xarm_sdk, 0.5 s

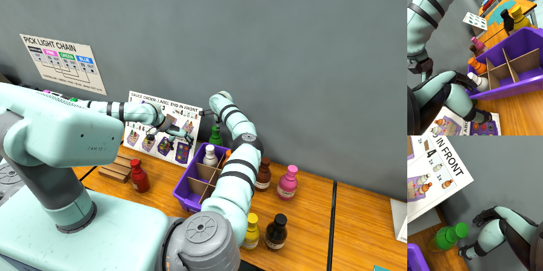R 680 -85 199, -1 0 -100, 98 21 -1, 58, tips 12 4 105, 18 75 106, 4 75 105. L 484 21 206, 2 -1 -100, -41 91 -2, 58, tips 12 -3 104, 17 -75 106, 3 -74 105. Base. Camera -141 -296 854, 72 25 -65, 30 -95 -3
right.set_servo_cartesian([680.3, -84.9, 199.1, -179.3, 0.1, 102.2])
right.set_gripper_position(613)
right.move_thumb(12.4, 4.0, 104.5)
right.move_index(18.2, 74.6, 105.6)
right.move_middle(3.5, 74.9, 105.3)
left.set_servo_cartesian([484.1, 21.1, 206.3, -178.9, 0.9, -155.9])
left.set_gripper_position(616)
left.move_thumb(12.3, -3.5, 104.3)
left.move_index(17.3, -74.8, 105.6)
left.move_middle(2.9, -74.2, 105.0)
base.move(0.0, 0.0, 0.0)

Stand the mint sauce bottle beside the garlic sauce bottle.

right.set_servo_cartesian([689.9, -68.7, 194.2, -180.0, 0.3, 102.1])
right.set_gripper_position(612)
right.move_thumb(12.5, 3.7, 103.7)
right.move_index(18.1, 74.7, 105.6)
right.move_middle(3.6, 75.1, 105.8)
left.set_servo_cartesian([420.6, 129.8, 197.6, -179.7, 0.1, -157.3])
left.set_gripper_position(610)
left.move_thumb(12.4, -4.2, 105.0)
left.move_index(17.3, -75.1, 105.5)
left.move_middle(2.9, -74.6, 105.0)
base.move(0.0, 0.1, 0.0)
